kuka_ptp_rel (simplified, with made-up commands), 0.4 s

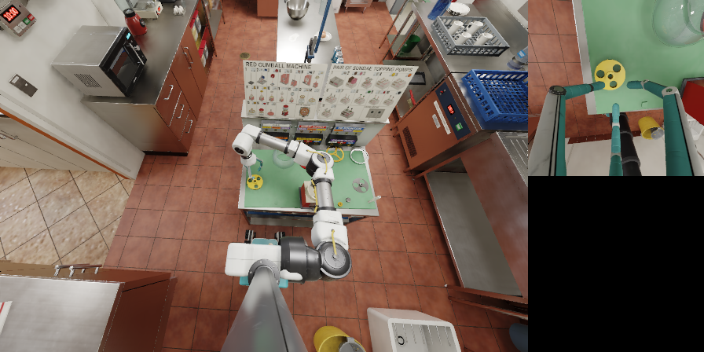R joints 78 7 -84 79 -104 100 10, 479 87 1055, -2 -13 -99, -49 -86 12, 50, tips 0 -31 199, 27 16 200, -27 15 200. Torso joints 524. Base. Camera 36 -1 2026, 40 2 -92, 6 -100 0

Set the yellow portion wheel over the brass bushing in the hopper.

PTP_REL {A1 -4.31, A2 -6.35, A3 -6.43, A4 -11.39, A5 -2.70, A6 -2.52, A7 -14.29}
GRIP(49.1)
